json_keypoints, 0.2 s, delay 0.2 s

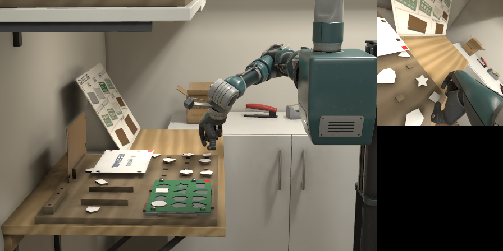R 355 -348 47, 1 0 -100, 32 -95 0, 22, tips 17 21 107, 16 73 108, 7 44 74, -10 41 66, -21 39 59. Base. Camera 332 1579 571, 4 -97 -23, -100 -4 -1
{"arm": {"points": [354.7, -348.5, 166.9, 348.6, -328.1, 46.9, 362.1, -368.3, 46.9], "thumb": [16.7, 20.8, 106.9], "index": [16.4, 72.7, 108.2], "middle": [6.6, 43.6, 74.3], "ring": [-9.6, 40.7, 66.1], "little": [-21.0, 39.4, 59.4]}, "base": [0.0, 0.0, 0.000]}

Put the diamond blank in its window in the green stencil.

{"arm": {"points": [356.7, -347.8, 147.4, 350.5, -330.3, 27.3, 362.8, -365.5, 27.4], "thumb": [16.7, 25.5, 105.1], "index": [16.8, 68.4, 106.3], "middle": [5.6, 43.6, 74.3], "ring": [-9.6, 39.7, 66.1], "little": [-21.0, 38.4, 59.4]}}
